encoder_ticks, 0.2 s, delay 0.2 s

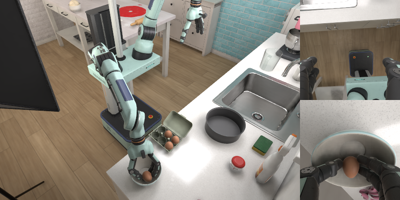R joints 12 56 -14 45 -26 57 -99, 840 -530 47, 37 -17 -91, 39 92 -1, 33, tips 0 -28 177, 15 26 178, -15 30 178. L joints -24 11 -5 88 -52 107 77, 501 200 348, 0 0 -100, 0 -100 0, 152, tips 0 92 177, 15 -91 178, -15 -91 178. Torso joints 523. Camera 1153 -779 911, -52 49 -70, 70 72 -2
2190,2689,1886,2560,1754,2695,922,33,0,-28,177,15,26,178,-15,30,178,1770,2172,1991,3046,1455,3269,2923,152,0,92,177,15,-91,178,-15,-91,178,523

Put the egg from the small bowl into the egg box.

2167,2626,1880,2568,1747,2803,921,19,0,-22,175,15,21,177,-15,25,177,1770,2171,1991,3047,1455,3268,2924,152,0,92,177,15,-91,178,-15,-91,178,523
